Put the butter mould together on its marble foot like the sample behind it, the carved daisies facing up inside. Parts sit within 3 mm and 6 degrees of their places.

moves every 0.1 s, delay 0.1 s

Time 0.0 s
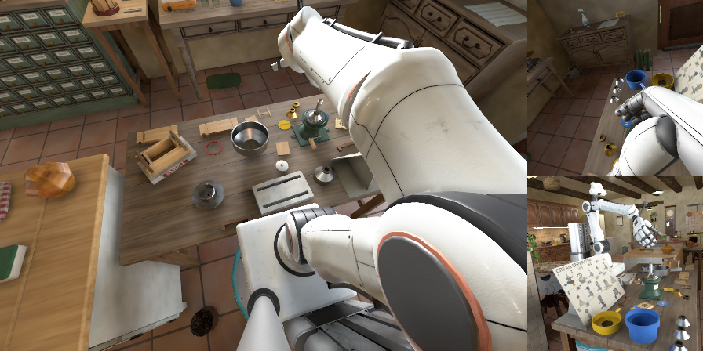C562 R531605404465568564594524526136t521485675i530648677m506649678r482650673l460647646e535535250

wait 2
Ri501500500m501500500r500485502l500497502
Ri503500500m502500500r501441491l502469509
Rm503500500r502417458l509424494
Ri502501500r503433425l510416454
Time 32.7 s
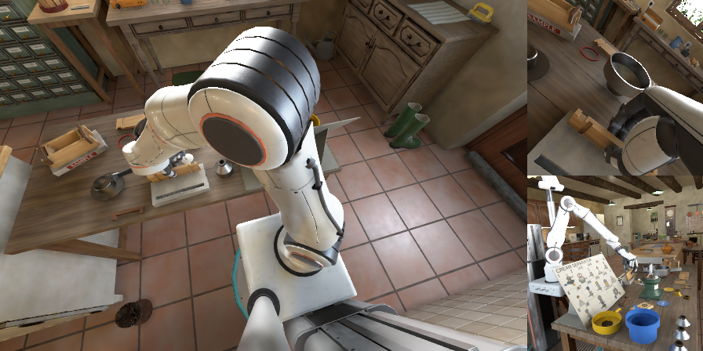C562 R414672344502600496461505592012t521554675i533587677m509586677r485561580l468559573e501538287

Rt500491501i500506501m500505501r500497504l501498503
Rt500490501r500498504l501497505
Rt500491501i501502501m500503501r500497509l501498508
Rt500495501l501500505
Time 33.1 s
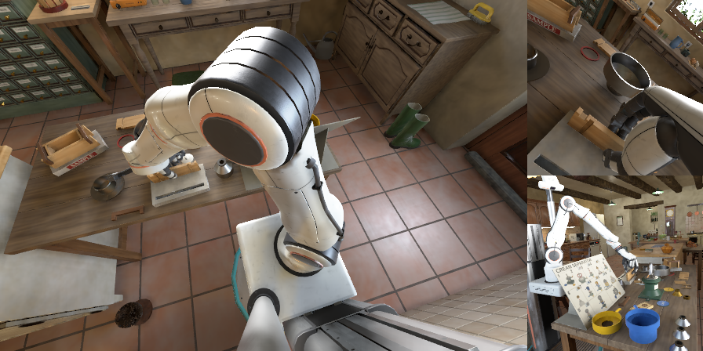C562 R414672345502600496461505592027t521544676i533593678m509591677r485559584l469556577e501538287

R501496499t500495501i500502500m500504500r500500505l501500502
R501486499t500490500i500508500m500509500r500500503l501500502
R500474502t500486500i500513500m500514500r500500503l501500502
R498462510502498504500t500483500i500516500m500516500r500500503l501500502
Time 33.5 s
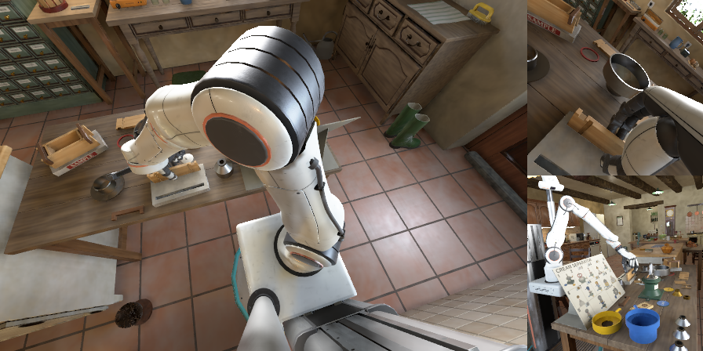C562 R414668344502600496461504592043t521535676i534599678m509599678r486558591l469556582e505537286

R495458520505497508500t500484500i500515500m500515500r500500502l500500502
R490468532506496509500m500510500
R484482543505495507500l501499501
R481494550504496505500
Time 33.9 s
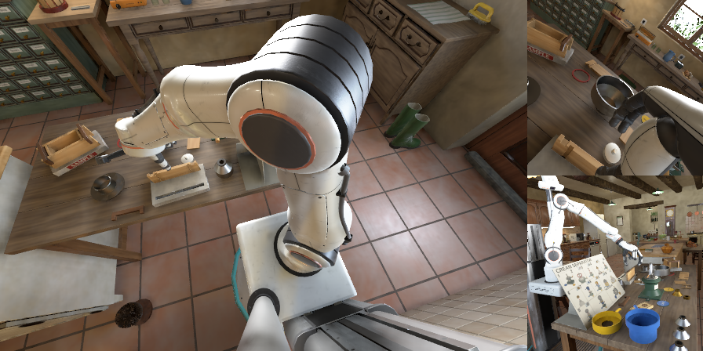C562 R409653356492600503456494590078t521517676i534616678m509616678r486557593l469556584e509535287

R482499549504498505500
R487500538
R491499525502501502500
R496498513
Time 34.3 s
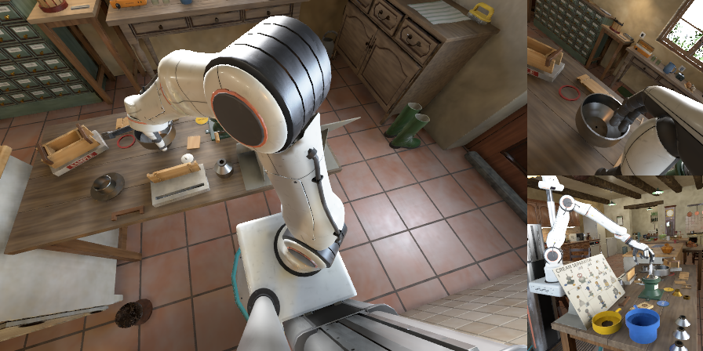C562 R401652374487599505454489588079t521516676i534616678m509617678r486557594l470555584e502539294

hold
R501498500
hold
B501501500
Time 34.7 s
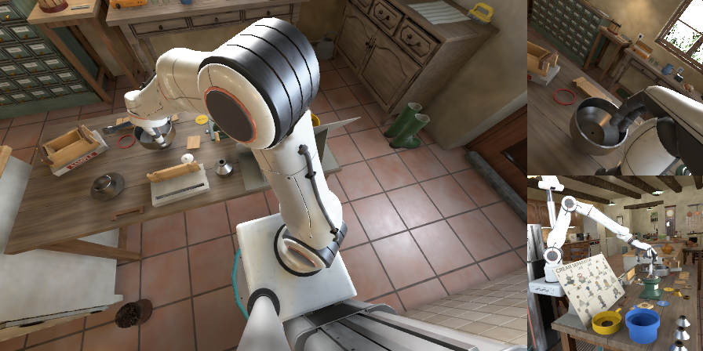C562 R400652376486599507454488588079t521516676i534616678m509617678r486557594l470555584e502540295

B505507500
B513518500
B522530501
B528539501
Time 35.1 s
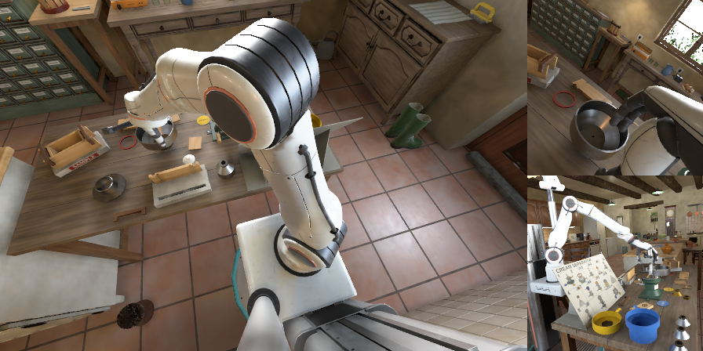C562 R400652376486599507455487588079t521516676i534616678m509617678r486557594l470555584e499540296

B532545501
B534547501
B532544501
B529540501
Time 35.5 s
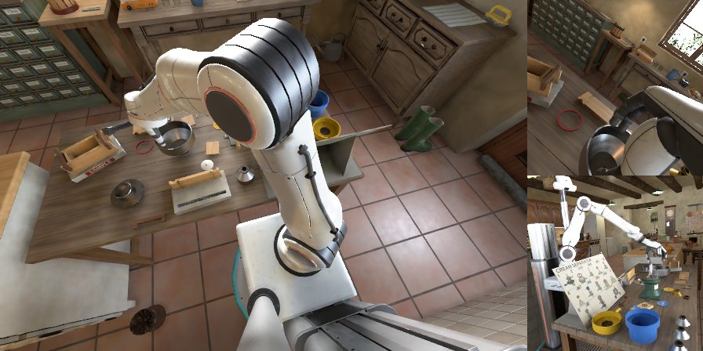C562 R401652376486599507455488588079t521516676i534616678m509617678r486557594l470555584e499540296

B523532501
B516522500
R503498499 B507510500
hold
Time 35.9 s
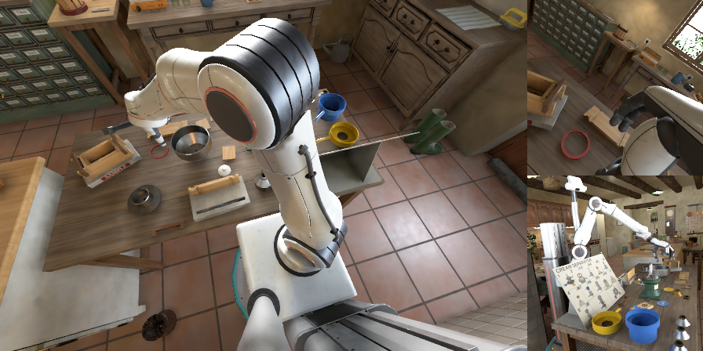C562 R401652376487599507455488588079t521516676i534616678m509617678r486557594l470555584e503539294

hold
hold
hold
hold
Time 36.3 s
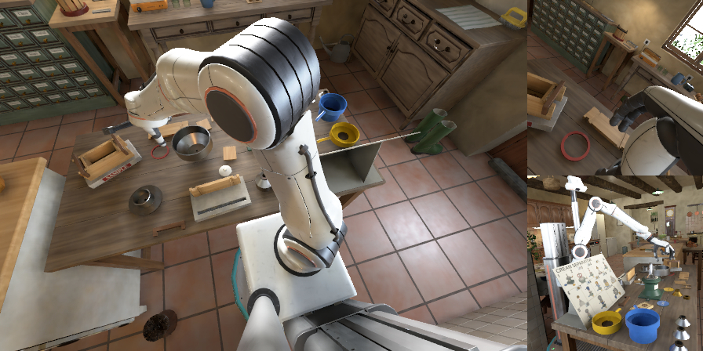C562 R401652376486599507455488588079t521516676i534616678m509617678r486557594l470555584e502540295

hold
hold
R498498513500502500500
R494498528501504500500
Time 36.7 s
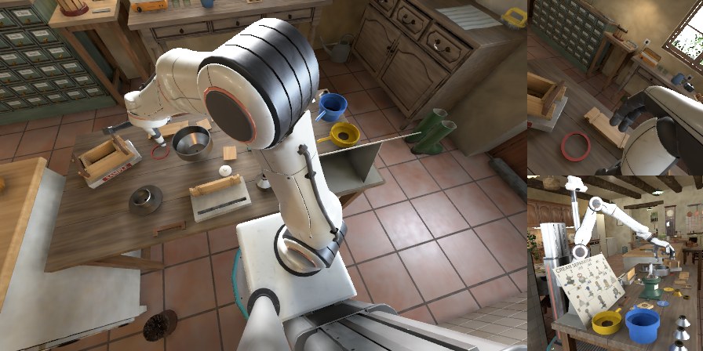C562 R400652379486599507456488589079t521516676i534616678m509617678r486557594l470555584e501540296

R488499541501506499500
R483500549500507498500
R480508549499508497500
R482519545498509496500
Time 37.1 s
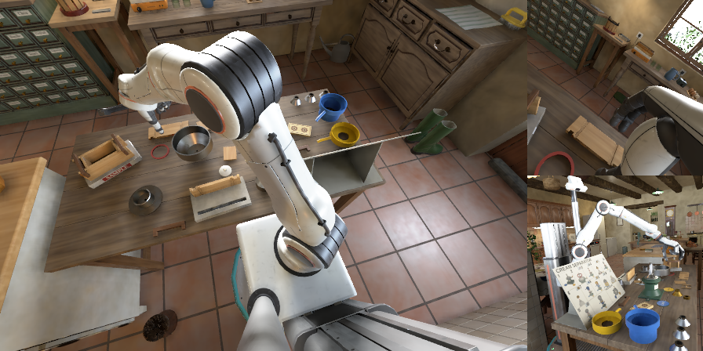C562 R393654398491599507464491593079t521516676i534616678m509617678r486557594l470555584e490550307

R485533538497508495500
R488542530497506495500
R493537519498504496500
R496525511499503498500
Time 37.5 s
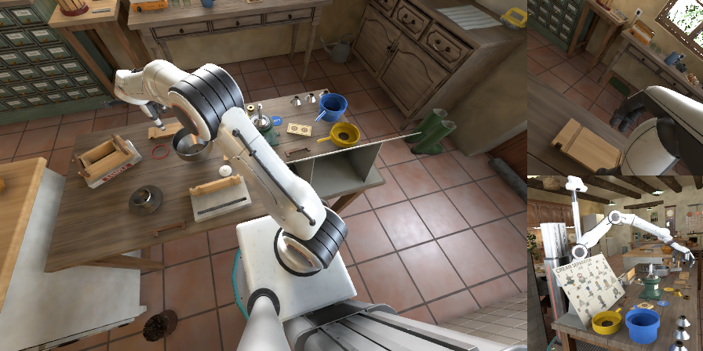C562 R388672411500600500473500596079t521516676i534616678m509617678r486557594l470555584e477568319

R499511505
R501503501
hold
hold
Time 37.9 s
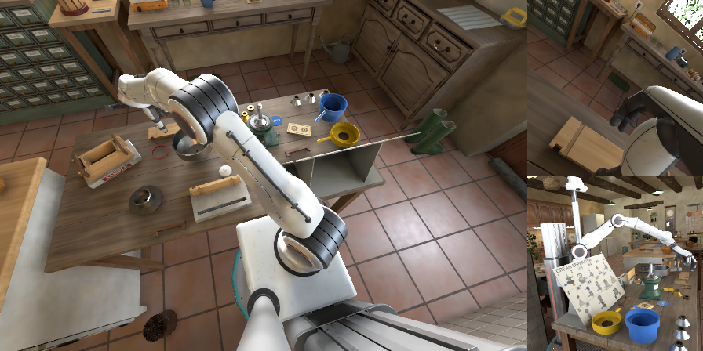C562 R387674412500600500474500597079t521516676i534616678m509617678r486557594l470555584e476571320

R501508498
R501518496501499501500
R501521497
R501516498
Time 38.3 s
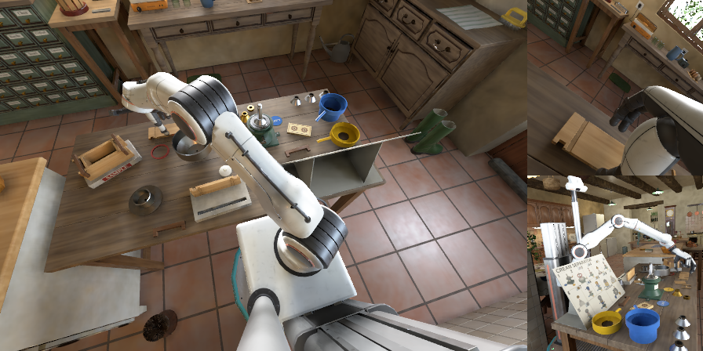C562 R387680411500600501473499596079t521516676i534616678m509617678r486557594l470555584e475572321

R501511499500500500500
R501509499
R501507500
R501507500
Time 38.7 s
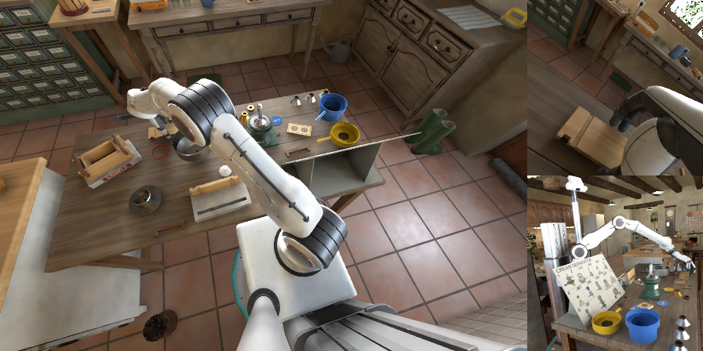C562 R387685411500600501473499596079t521516676i534616678m509617678r486557594l470555584e474574322

hold
R502504499t501501500
hold
hold
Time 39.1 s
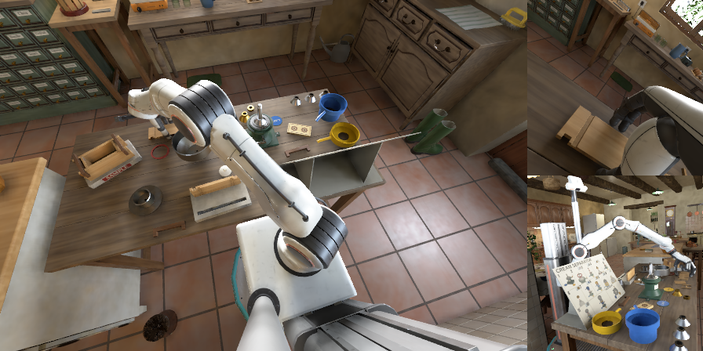C562 R387685411499600500473499596080t521516676i534616678m509617678r486557594l470555584e473575322

R502505499t501504500i500497500m500497500
R502506499t501510500i500491500m500492500
Rt501513500i500488500m500488500
Ri500493500m500488500
Rt501512500i500504500m500488500
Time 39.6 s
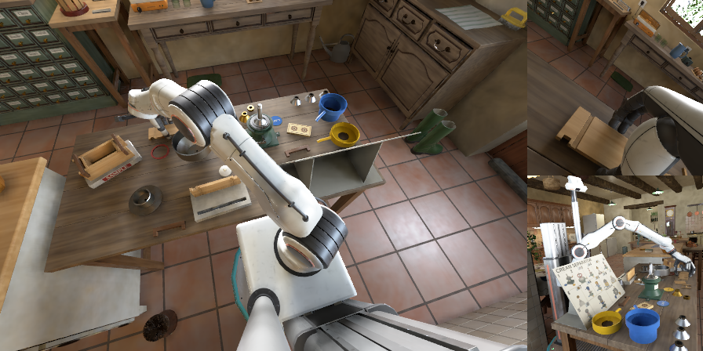C562 R387685411499600500473500596068t520518676i534607678m509607678r486557594l470555584e473575322

Rt501504500i500498500m500500499
Rt501513499i499493499m500497498r500500496l500501497
Rt502520498i499489499m500494498l501500496
Rt502521498m500491498r500500496l501501496
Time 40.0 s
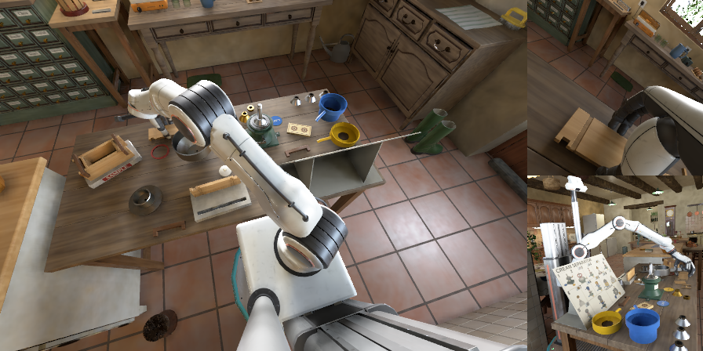C562 R387685411499600500473500596066t520519677i534606678m509607677r486557591l470556582e473575322

R502505500t502522497i499490498m500490498r500500496l501501496
R502503500t502523497i499490498r500501496
R502501500r500501496l500501497
R502499500r500501496l500501497
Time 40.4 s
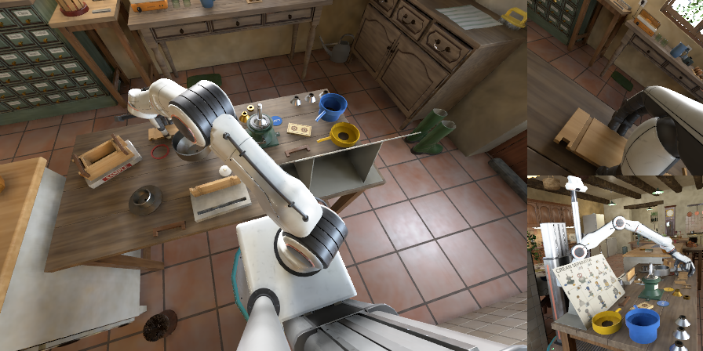C562 R387685411500600500473500596065t520520677i534605678m509605677r486558586l470557578e473575322

R502496500
R502491499r500501496l500501497
R502480498502500501500
R502469497502500502500
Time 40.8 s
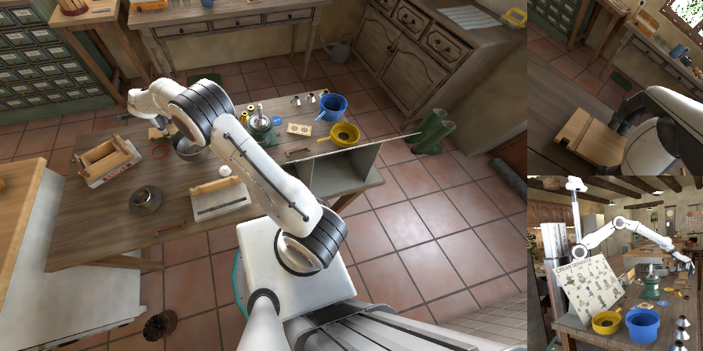C562 R388683411500600501473499596064t520520677i534605678m509606678r486559582l469558574e475572321

R504457492503500503500r499502498l500501499
R507450486503501504500
R510447480504501506500
R511452475504501506500
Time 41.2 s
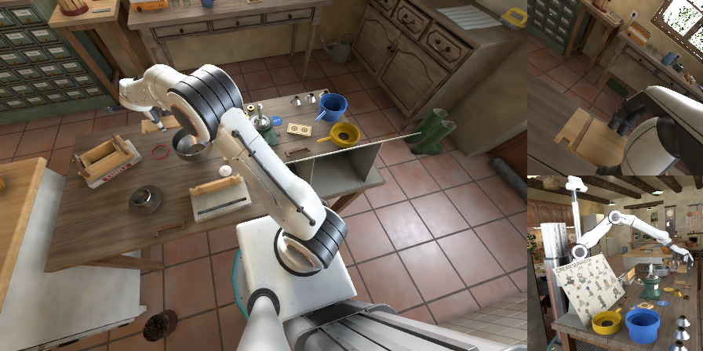C562 R390661406492599507474491596064t520520677i534605678m509606678r486560580l469559572e483558312

R511468475502501504500
R509484479500500503500
R506495487
hold
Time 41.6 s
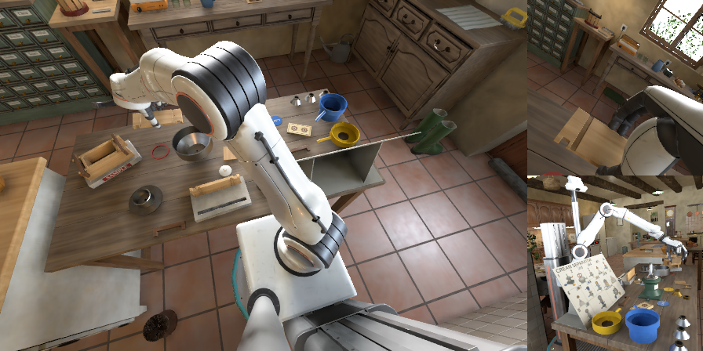C562 R393652398486599510476487596064t520520677i534605678m509606678r486560580l469559572e490549305

hold
hold
B499499500
B495493500
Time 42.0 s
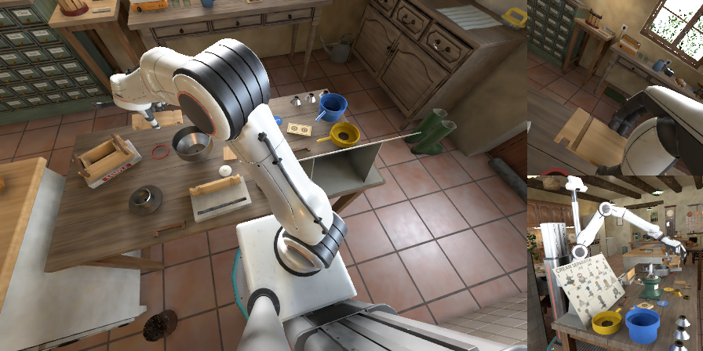C562 R393652398487599509475488596064t520520677i534605678m509606678r486560580l469559572e490549305

B488483500
B480471500
B472461501
B468456501
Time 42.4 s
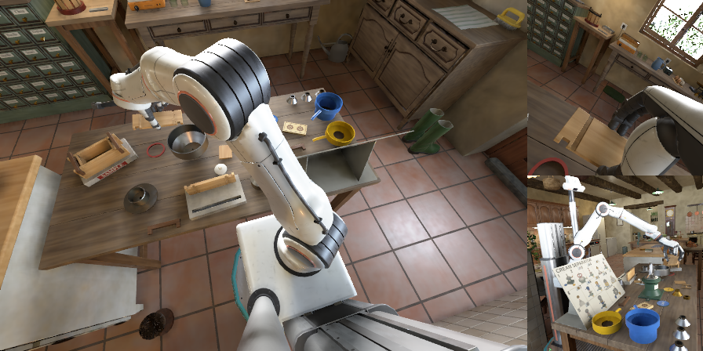C562 R393652397487599509475488596064t520520677i534605678m509606678r486560580l469559572e490549305

B466453501
B468455500
B471459500
B476466500
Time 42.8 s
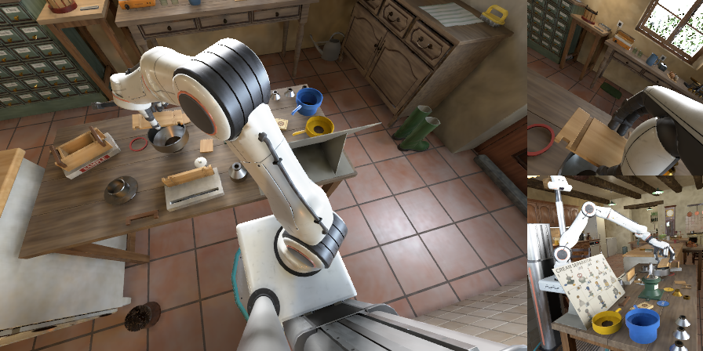C562 R393652398487599509475488596064t520520677i534605678m509606678r486560580l469559572e492549305

B483476501
B491487500
hold
hold
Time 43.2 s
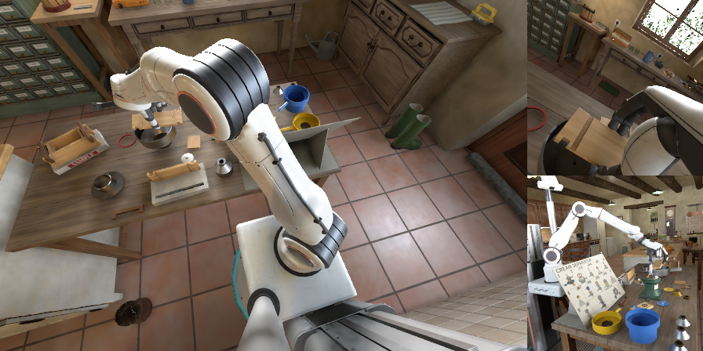C562 R392652398487599509475488596064t520520677i534605678m509606678r486560580l469559572e489549306

hold
hold
R503498497
R507498488500501501500
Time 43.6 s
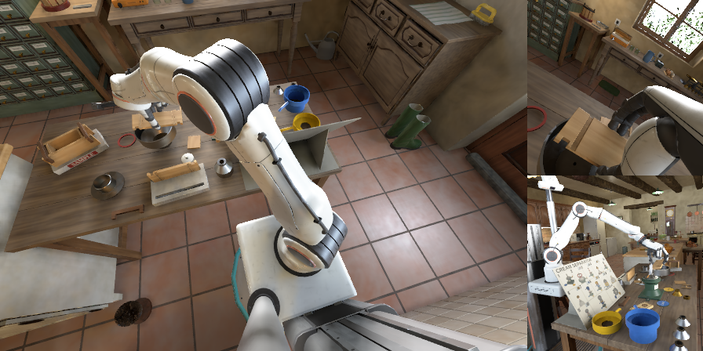C562 R393652398487599509475488596064t520520677i534605678m509606678r486560580l469559572e490549305

R512497476500502503500
R517497461500502504500
R521498452499503504500
R522499447498503503500
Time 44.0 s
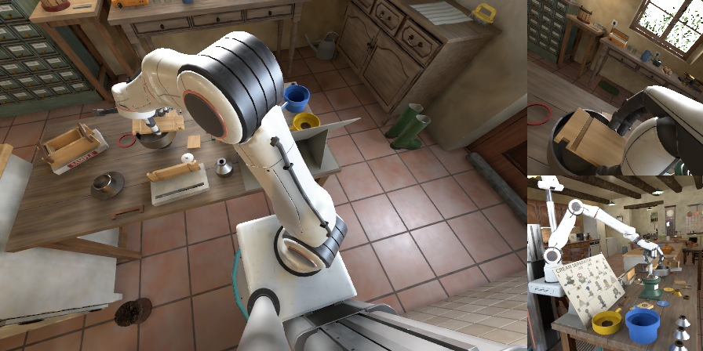C562 R398652385482598510479487597064t520520677i534605678m509606678r486560580l469559572e498542296

R522500447498503502500
R522500447
R521500448498500499500
R521500448498499498500
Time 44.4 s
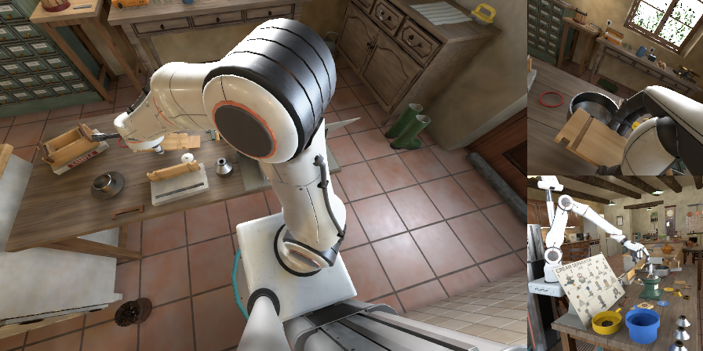C562 R407652362479597510483486598064t520520677i534605678m509606678r486560580l469559572e509535285

R521502447498497497500
R519510450497494495500
R517522454496493492500
R514534461495493490500
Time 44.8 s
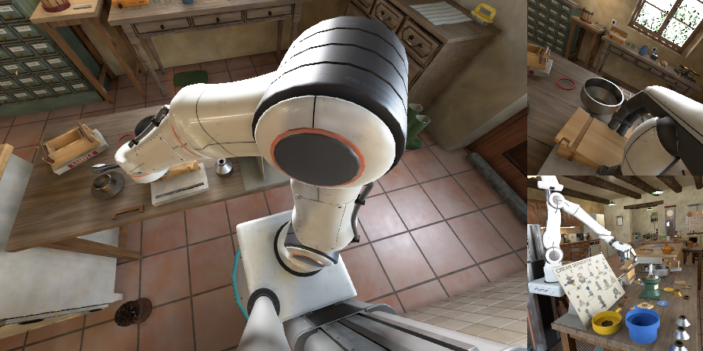C562 R415655340483598507477489597064t520520677i534605678m509606678r486560580l469559572e517533279

R511539468495493489500
R508535478496495490500
R505524487497497493500
R503513494498498496500
